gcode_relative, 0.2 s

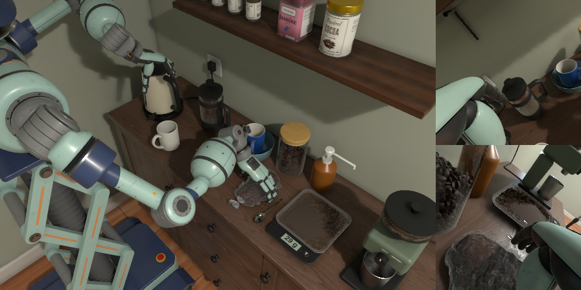R 540 -438 20, 1 0 -100, 9 -100 0, 96, tips 15 -24 116, 21 114 119, 4 114 121, -12 115 117. L 449 -66 315, 0 0 -100, -100 0 0, 96, tips 15 12 123, 21 -106 124, 4 -106 125, -13 -107 122. Camera -34 -908 950, 46 54 -70, 73 -68 -4

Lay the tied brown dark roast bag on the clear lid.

T1 G91 G1 X0.2 Y0.3 Z-1.0
T1 M100 (thumb) -1.1 -3.0 -1.7
T1 M100 (index) -1.3 0.0 0.1
T1 M100 (middle) 0.0 0.8 0.0
